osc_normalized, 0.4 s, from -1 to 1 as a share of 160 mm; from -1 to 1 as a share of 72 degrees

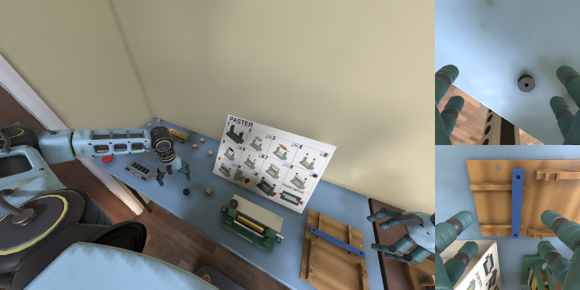R 455 -324 142, 0 24 -97, -100 0 0, 66, tips 19 -41 131, 19 41 131, -19 41 131, -19 -41 131. L 345 366 88, 0 0 -100, 66 -75 0, 97, tips 19 57 131, 19 -57 131, -19 -56 131, -19 56 131. Base. Camera 125 42 636, 62 33 -71, 48 -88 0

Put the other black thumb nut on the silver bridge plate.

[-0.001, -0.015, -0.005, 0.002, 0.000, 0.000, -0.19, 0.000, 0.000, 0.000, 0.000, 0.000, 0.000, 0.000, 0.000, 0.000, 0.000, 0.000, 0.000, -0.002, -0.015, 0.006, 0.003, -0.001, 0.000, -0.73, 0.000, 0.000, 0.000, 0.000, 0.000, 0.000, 0.000, 0.000, 0.000, 0.000, 0.000, 0.000, -0.113, -0.382, -0.003]
